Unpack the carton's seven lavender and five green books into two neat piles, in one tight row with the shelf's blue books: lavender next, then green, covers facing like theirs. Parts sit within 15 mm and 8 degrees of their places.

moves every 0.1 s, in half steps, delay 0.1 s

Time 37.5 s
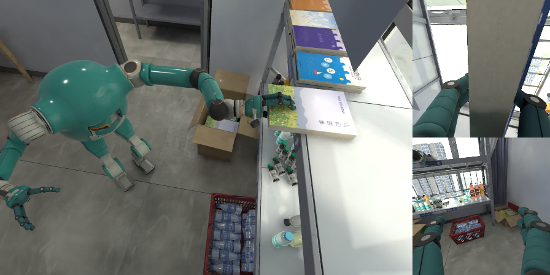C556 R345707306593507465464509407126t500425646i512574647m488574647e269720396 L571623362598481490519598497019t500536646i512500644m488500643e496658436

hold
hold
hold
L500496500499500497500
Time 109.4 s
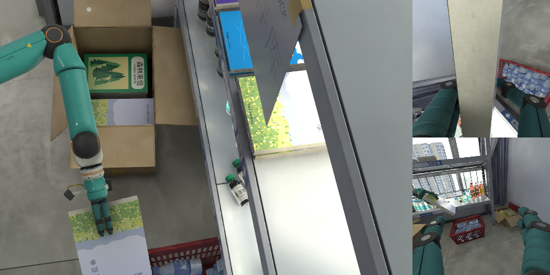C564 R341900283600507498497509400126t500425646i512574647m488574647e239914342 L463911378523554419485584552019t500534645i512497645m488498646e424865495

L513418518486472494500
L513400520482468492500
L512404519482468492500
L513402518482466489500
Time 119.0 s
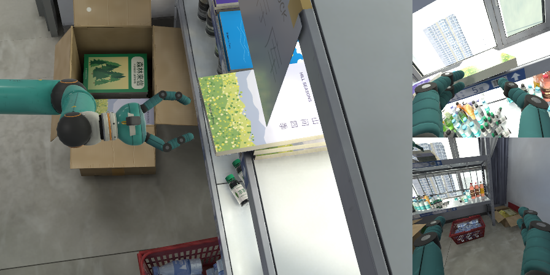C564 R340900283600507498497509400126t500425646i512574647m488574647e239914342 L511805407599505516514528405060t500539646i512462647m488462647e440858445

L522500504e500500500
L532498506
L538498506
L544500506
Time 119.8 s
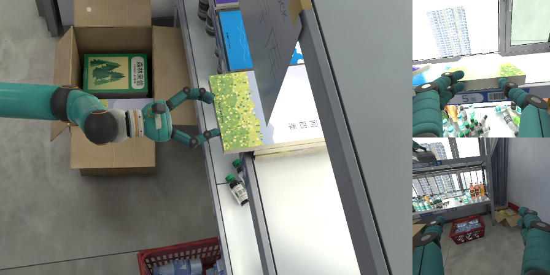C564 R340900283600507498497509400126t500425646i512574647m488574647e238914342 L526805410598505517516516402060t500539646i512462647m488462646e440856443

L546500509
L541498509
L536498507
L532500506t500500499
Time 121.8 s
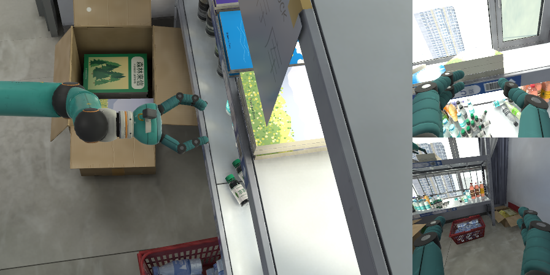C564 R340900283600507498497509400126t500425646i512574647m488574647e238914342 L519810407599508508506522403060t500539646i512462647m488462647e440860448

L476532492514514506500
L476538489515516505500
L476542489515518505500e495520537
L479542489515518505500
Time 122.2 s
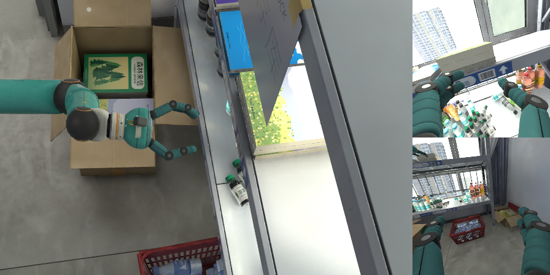C564 R340900283600507498497509400126t500425646i512574647m488574647e238914342 L514818405599511498494533406060t500539646i512462647m488462647e439865453

L479540489515518505500
L479540489517518506500
L479540489515518505500
L479540489517520504500
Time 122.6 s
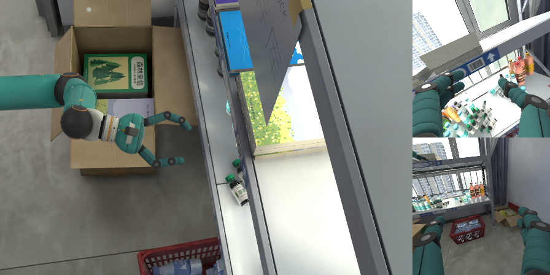C564 R340900283600507498497509400126t500425646i512574647m488574647e238914342 L509827403598516486480543412060t500539646i512462647m488462647e438869461

L478540488517520504500
L479538489515518502500e490510534
L479540489515518502500
L479542489517520504500
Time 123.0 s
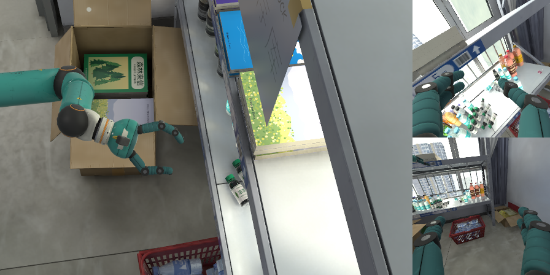C564 R340900283600507498497509400126t500425646i512574647m488574647e239914342 L504835400595519474468553422060t500539646i512462647m488462647e436873468

L479540489515520502500
L479540489517520501500
L479540489517520501500
L479540489516520499500
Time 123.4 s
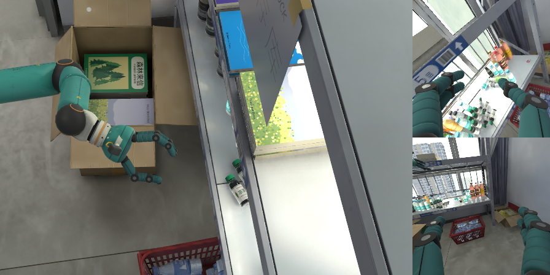C564 R340900283600507498497509400126t500425646i512574647m488574647e239914342 L498846397589525462455563437060t500539646i512462647m488462647e432877476

L479540489516520499500
L479540489516520499500
L479540489516520499500e486500532
L479540489516520499500
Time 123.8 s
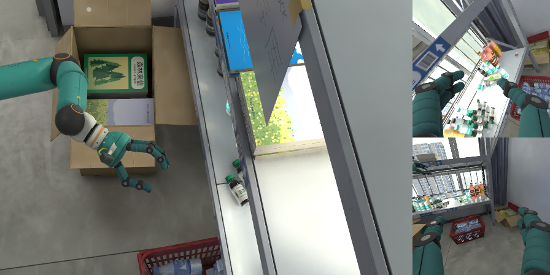C564 R340900283600507498497509400126t500425646i512574647m488574647e239914342 L494853394584528453448569450060t500539646i512462647m488462647e430878481

L478540488516522496500
L478540488516522496500
L478540490516522496500
L479540489516522496500
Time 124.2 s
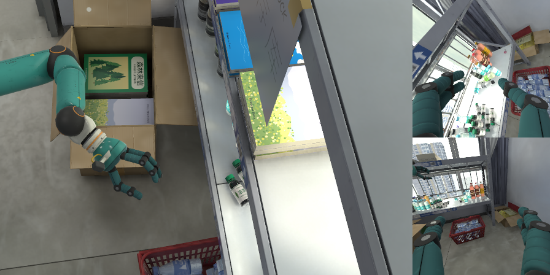C564 R340900283600507498497509400126t500425646i512574647m488574647e238914342 L489862392576532444444576467060t500539646i512462647m488462647e427878487

L479540489514522498500
L479540489514522495500
L479540489514522495500
L479540489514522495500
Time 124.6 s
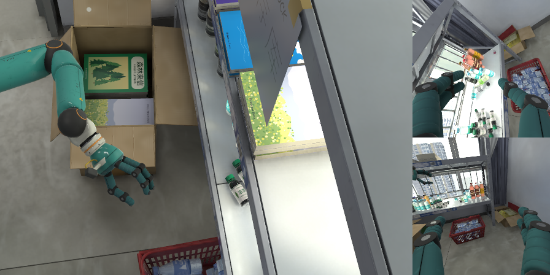C564 R340900283600507498497509400126t500425646i512574647m488574647e238914342 L484871389568536436443581485060t500539646i512462647m488462647e424878492

L479540489514522495500
L479540489513522494500
L479542489513522494500
L479542489513522494500e494488511
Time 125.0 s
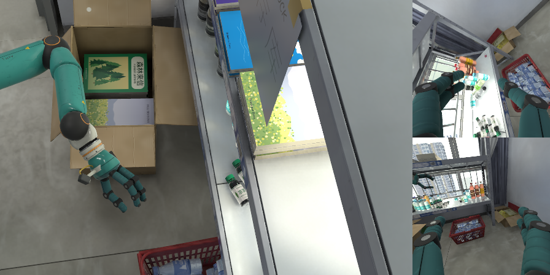C564 R340900283600507498497509400126t500425646i512574647m488574647e238914342 L479880386558540429446584503060t500539646i512462647m488462647e422878495

L479540489513522494500
L479540489513524494500
L479540489513524494500
L479538489512524492500
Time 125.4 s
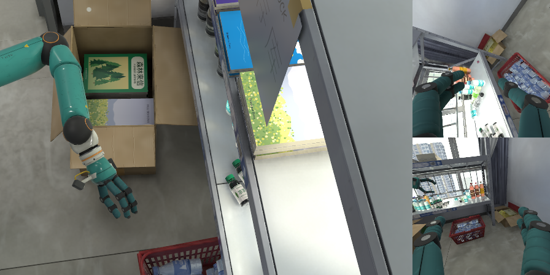C564 R340900283600507498497509400126t500425646i512574647m488574647e238914342 L474889384548545424453586521060t500539646i512462647m488462647e421876497

L478538488512524492500
L478540488512524492500
L478540488510524491500
L479540489510524491500
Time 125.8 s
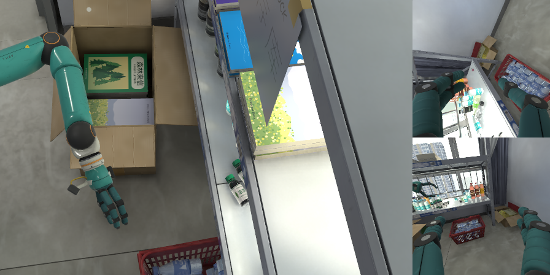C564 R340900283600507498497509400126t500425646i512574647m488574647e239914342 L469898381537548421464586536060t500539646i512462647m488462647e421876497

L479540489510524491500
L478540488510524491500
L478540488510524491500
L479538489510524491500
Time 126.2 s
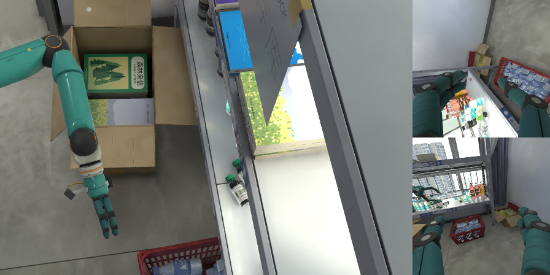C564 R340900283600507498497509400126t500425646i512574647m488574647e239914342 L464907378527552419478585547060t500539646i512462647m488462647e421877496

L486524494506516495500
hold
hold
hold
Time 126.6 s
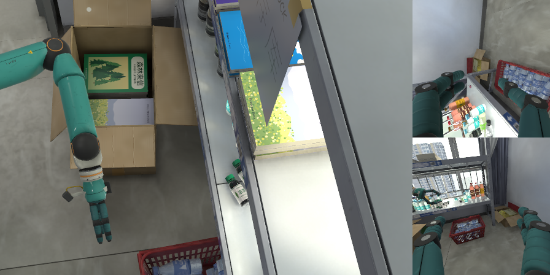C564 R340900283600507498497509400126t500425646i512574647m488574647e239914342 L462911377521554419486584552060t500539646i512462647m488462647e422879494

B500502504
L500500500 B501507515
B503514532
B504521548
B504526558
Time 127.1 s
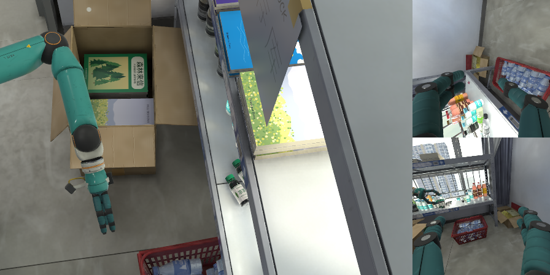C564 R348900287600507503502509400126t500425646i512574647m488574647e243914341 L465911387525554420483584551060t500539646i512462647m488462647e419879502

B504529563
B504528561
B504524553
B503518540
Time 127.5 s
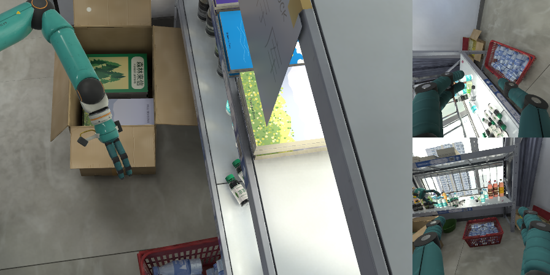C564 R376900307597507521520509402126t500425646i512574647m488574647e263914341 L472911427540554426474584547060t500539646i512462647m488462647e406879532

L499500499501500499500 B501510524
hold
hold
hold
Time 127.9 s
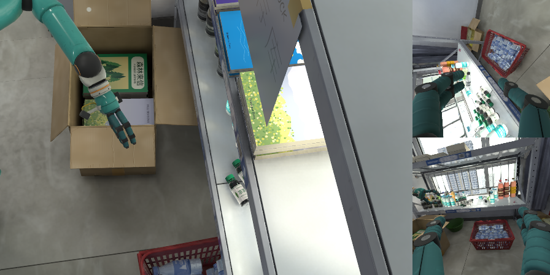C564 R387900318595507529528509404126t500425646i512574647m488574647e271914342 L473911445546554429471584545060t500539646i512462647m488462647e398879544

hold
hold
hold
hold
Le503482503
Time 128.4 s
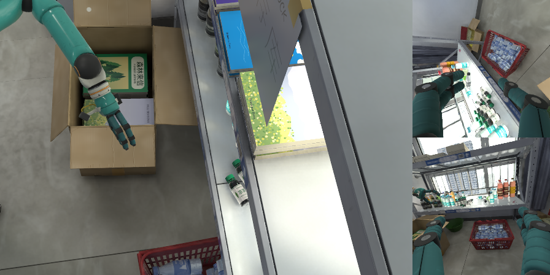C564 R386900317596507529528509404126t500425646i512574647m488574647e271914342 L473911444546554429471584546060t500539646i512462647m488462647e398879543

Le505460506
Le507454505
L501500501e507456502
L500500503e506460500
